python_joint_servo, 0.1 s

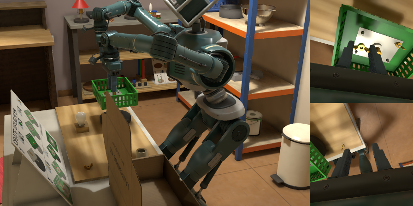R joints 140 54 -123 109 -62 90 58, 403 -265 973, 0 0 -100, -19 -98 0, 44. L joints 118 23 -105 97 -64 84 73, 432 56 934, 0 0 -100, 7 -100 0, 31. Torso joints 254. Base. Camera 783 1568 1522, -31 -87 -39, -94 34 0
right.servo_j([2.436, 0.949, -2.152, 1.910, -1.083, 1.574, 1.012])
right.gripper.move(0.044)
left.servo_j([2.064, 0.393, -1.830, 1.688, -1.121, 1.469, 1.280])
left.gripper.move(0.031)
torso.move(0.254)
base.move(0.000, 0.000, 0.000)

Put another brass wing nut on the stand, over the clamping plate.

right.servo_j([2.435, 0.950, -2.152, 1.911, -1.083, 1.573, 1.012])
left.servo_j([2.034, 0.390, -1.853, 1.706, -1.156, 1.424, 1.302])
left.gripper.move(0.022)
